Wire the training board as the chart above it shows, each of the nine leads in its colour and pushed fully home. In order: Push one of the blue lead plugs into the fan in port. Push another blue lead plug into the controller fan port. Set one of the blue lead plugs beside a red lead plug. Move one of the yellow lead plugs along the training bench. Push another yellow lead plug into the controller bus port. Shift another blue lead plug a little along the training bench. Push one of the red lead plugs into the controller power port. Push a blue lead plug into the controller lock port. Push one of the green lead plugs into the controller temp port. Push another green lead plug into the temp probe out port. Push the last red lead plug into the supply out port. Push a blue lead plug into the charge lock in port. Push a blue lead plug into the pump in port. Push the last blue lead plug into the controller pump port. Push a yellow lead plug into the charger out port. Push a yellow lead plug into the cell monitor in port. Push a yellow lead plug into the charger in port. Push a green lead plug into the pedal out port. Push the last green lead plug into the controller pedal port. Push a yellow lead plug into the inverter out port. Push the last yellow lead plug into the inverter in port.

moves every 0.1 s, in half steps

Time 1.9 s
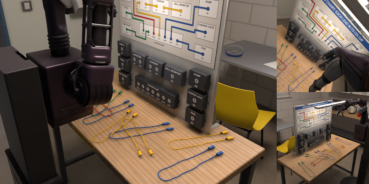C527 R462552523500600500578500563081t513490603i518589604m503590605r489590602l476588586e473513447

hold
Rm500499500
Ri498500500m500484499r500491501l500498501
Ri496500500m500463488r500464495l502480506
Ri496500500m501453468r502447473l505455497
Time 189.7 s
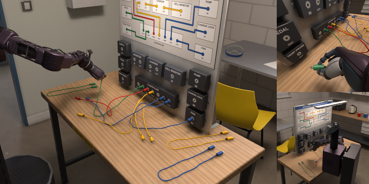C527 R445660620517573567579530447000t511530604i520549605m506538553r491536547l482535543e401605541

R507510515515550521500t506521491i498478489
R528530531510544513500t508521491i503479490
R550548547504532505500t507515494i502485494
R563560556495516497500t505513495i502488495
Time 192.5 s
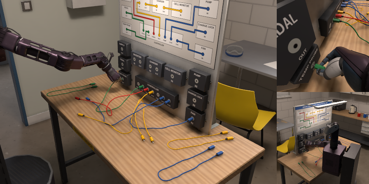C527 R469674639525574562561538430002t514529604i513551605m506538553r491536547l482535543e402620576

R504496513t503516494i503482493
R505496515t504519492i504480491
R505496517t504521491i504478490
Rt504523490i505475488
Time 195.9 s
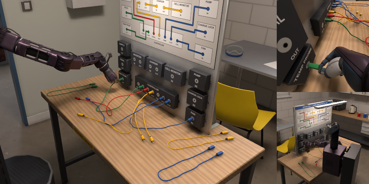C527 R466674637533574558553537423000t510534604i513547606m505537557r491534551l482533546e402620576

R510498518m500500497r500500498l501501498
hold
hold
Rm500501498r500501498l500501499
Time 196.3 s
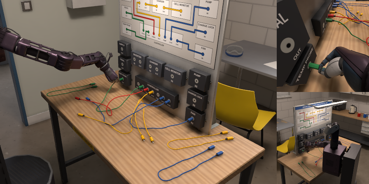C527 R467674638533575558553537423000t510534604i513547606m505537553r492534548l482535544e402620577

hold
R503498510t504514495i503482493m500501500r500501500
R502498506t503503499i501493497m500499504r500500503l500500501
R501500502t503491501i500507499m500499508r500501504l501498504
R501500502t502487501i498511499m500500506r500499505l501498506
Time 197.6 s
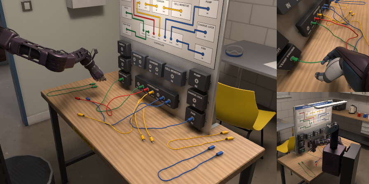C527 R445661620522571567559545433016t513520604i513559605m505537562r492534555l482533550e402609546

R455494462499442498500
R465504469497436497500
R471508473496436495500
R473508475498436492500
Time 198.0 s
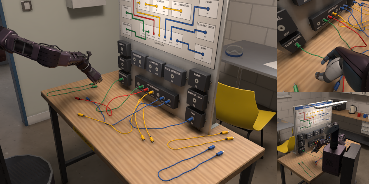C527 R437663614495572569583542462016t513520604i513559605m505537562r492534555l482533550e399599534

R474508477500436492500
R476508476500436494500
R474508477500436494500
R474508477502438493500
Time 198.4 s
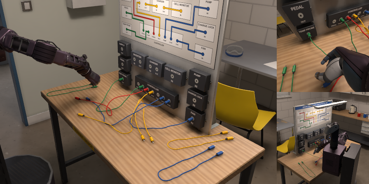C527 R432664609470573562593537502016t513520604i513559605m505537562r492534555l482533550e397593529

R474508479502440493500
R476508482502442493500
R476508482504442492500
R474508483505440494500
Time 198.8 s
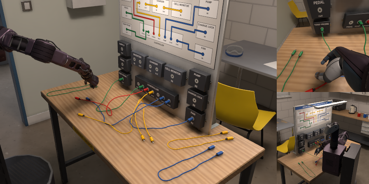C527 R427666604452573548587533537016t513520604i513559605m505537562r492534555l482533550e396591527

R471508482506438494500
R470508484506434494500
R470512484508436493500
R471528488513440490500
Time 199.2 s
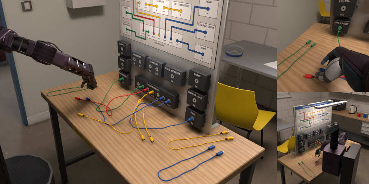C527 R421669600439574528565527571016t513520604i513559605m505537562r492534555l482533550e397593529

R474544491519450488500
R479558500522466485500
R487556506522486485500
R494538506513496490500
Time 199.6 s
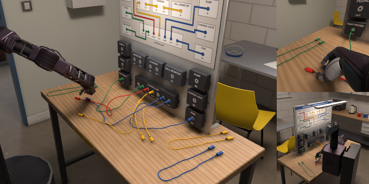C527 R418678600440575526551511585016t513520604i513559605m505537562r492534555l482533550e398602531

hold
hold
hold
R484508509503502497500
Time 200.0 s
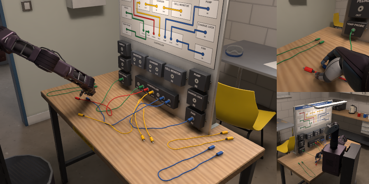C527 R418680600441576528551508586016t513520604i513559605m505537562r492534555l482533550e397603532

R468518518507502496500
R453530525508502493500
R452536528508502493500
R463538522507502496500e484544495
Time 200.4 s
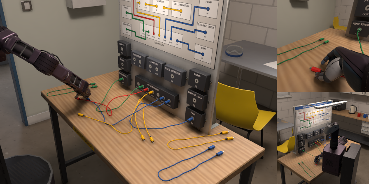C527 R411685604444577532552502585016t513520604i513559605m505537562r492534555l482533550e396607531

R479532513e484544497
R493520504
hold
hold
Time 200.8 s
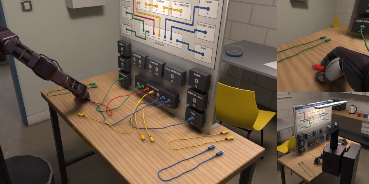C527 R408690606445576534553501585016t513520604i513559605m505537562r492534555l482533550e394612531

hold
Rt500504500i500496500
hold
Rt500504500i500496500
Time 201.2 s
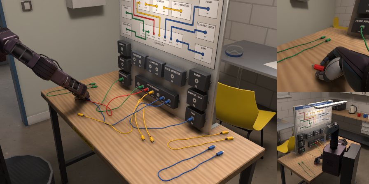C527 R408690606445576534553501585011t513523604i513556605m505537562r492534555l482533550e394612531

Rt500504500i500496500
Ri500496500
Rt499504500i500496500
Rt499504500i500495500
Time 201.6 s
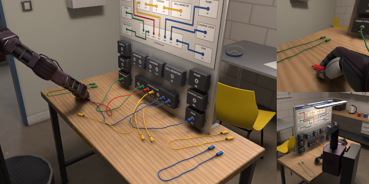C527 R408690606445576534553501585005t513526604i513552605m505537562r492534555l482533550e394612531

Rt500504500i501495500
Rt500505498i501494498
Rt501515495i502485494m500500498r500500498l500500498
Rt502524491i504477490m500500497
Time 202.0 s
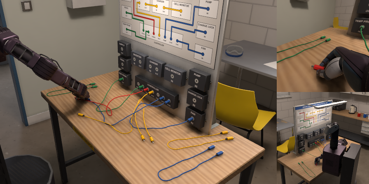C527 R408690606445576534553501585003t513528604i513549605m505537561r492534554l482533549e394612531

Rt502522492i504479491r500500498
Rt501514495i502486495m500500497r500500498l501500498
Rt501512496i502489496r500500498
Rm500500497r500500498l501500498
R498496501i502488496r500500498l500500498
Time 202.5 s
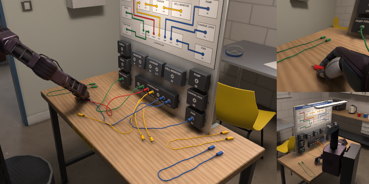C527 R408690606445576534553501585003t512528604i513550606m505537558r492534551l483533547e394612531

R498492501m500500497r500500498l500500498
R498488501
R499480503m500500498r500500498l500501498e498492492
R499472503498500501500e496486489
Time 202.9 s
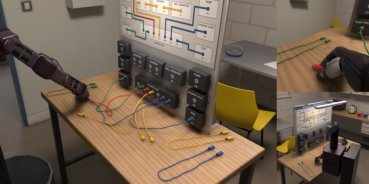C527 R408688606445576534553500585003t512528604i513550606m505537555r492534549l482533544e394611530

R498458501493500504500m500501498r500501498e503470491
R499440503486500509500e510448493
R499428504481500512500t501513496i502487495l500501499
R499426504477500513500t502515495i503484494r499501499
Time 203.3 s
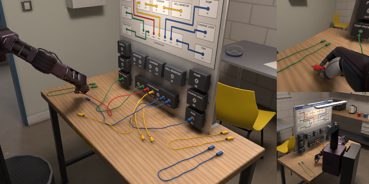C527 R408677606441576528553510584003t512528604i513550606m505538553r492535547l482534543e396602529

R501444502481500512500t502518494i503482493
R501470502t502520492i503480491
Rt502522491i504478490r500501500
Rt502515495i502485494
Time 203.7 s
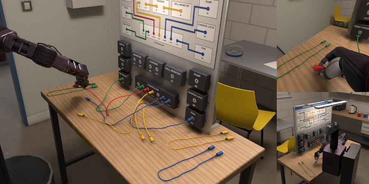C527 R408670606437575521552520583002t511529604i517549606m505538553r491536547l482535543e397597529

Rt503511497i498488496
Rt505511497
B500500495
B500500482
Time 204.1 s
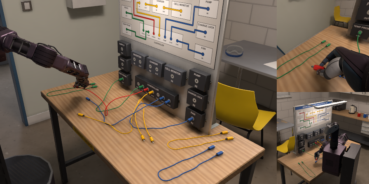C527 R409670605437575522552520583003t513528605i513550606m505538553r492536547l482535543e396597528

B500500464
Rt500513496 B500501449
B500501440
B500501441
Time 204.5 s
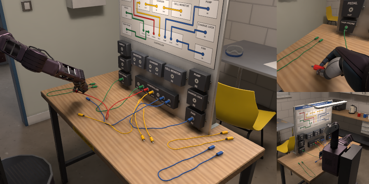C527 R411670589441575530563520575003t512528605i513550606m505538553r492536547l482535543e388597514

B500500448
B500500462
B500500480
hold
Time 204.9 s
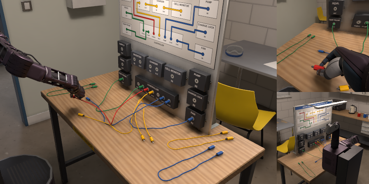C527 R410670574445575537572520567003t512528605i513550606m505538553r492536547l482535543e379597503

hold
hold
hold
R510484512499514503500
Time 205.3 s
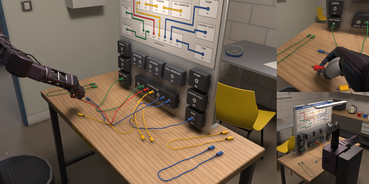C527 R411670575445575537572520567003t512528605i513550606m505538553r492536547l482535543e379597503

R520468523497528503500
R532450536495542506500
R538440543494552508500
R542434548495558510500t502514496i502486495
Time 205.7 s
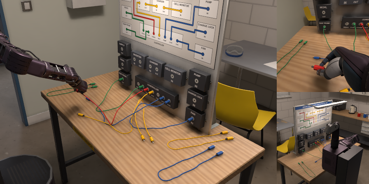C527 R416662581453574547585525546003t512529605i513550606m505538553r492536547l482535543e380593503

R543434550497560509500t502516494i503483493
R543434550499560509500t503519493i504481492
R545434549499560509500t503521492i504479491
R544434547499560509500t503523491i504477490
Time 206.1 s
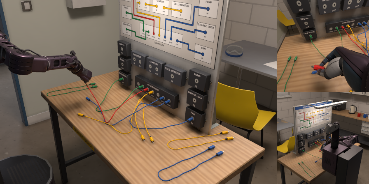C527 R425649590470573561595531510002t512529605i513549606m505538553r492536547l482535543e381596505

R545434549501560510500t504525489i505475488
R543434550503560510500
R543436550503560510500
R540438548503558510500e548532581
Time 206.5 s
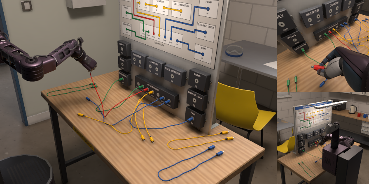C527 R435636600492571570589537472002t511529604i513549606m505538553r492536547l482535543e388607515

R538440547503556510500e551490576
R533444546504550507500e549444562
R530448541504546505500e543412551
R530456537504542505500e534404550
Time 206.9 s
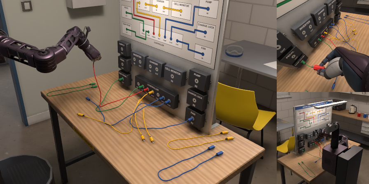C527 R443625609513569571572543445002t511529604i513549606m505538553r492536547l482535543e397599529

R540466542500542500500t504522491i504477490e533408567
R547482550494540495500t505525489i505475488
R546504546491528492500e520448578
R536520535491512492500e512466559
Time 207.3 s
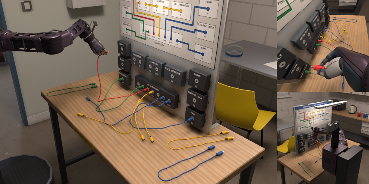C527 R452621617531570564556541428002t511529604i513550606m505538553r492536547l482535543e403585543

R520518517494502494500
R506508505
Rt504521491i504478490
Rt504514495i503485494
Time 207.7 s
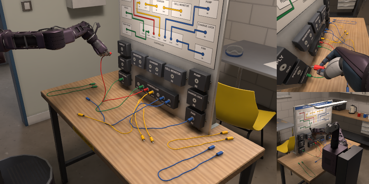C527 R456624619534571562556537426002t511529604i513550606m505538553r492536547l482535543e404583547

Rt503512496i502487495
hold
hold
hold
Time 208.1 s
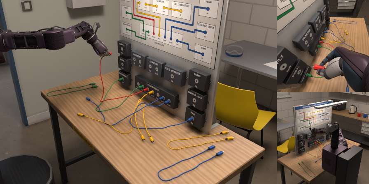C527 R455624619533571562557537427003t512529605i513550606m505538553r492536547l482535543e404583547

hold
hold
hold
hold
